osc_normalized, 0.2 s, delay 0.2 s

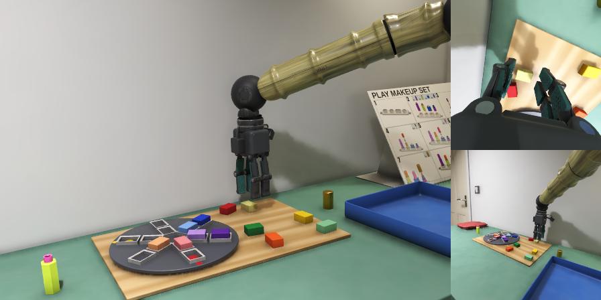R 929 -182 62, -1 1 -100, -99 11 1, 48. Camera 142 492 371, 78 -59 -20, -61 -79 -5

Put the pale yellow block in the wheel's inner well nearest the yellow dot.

[-0.001, 0.007, -0.064, 0.000, 0.000, 0.001, 0.14]
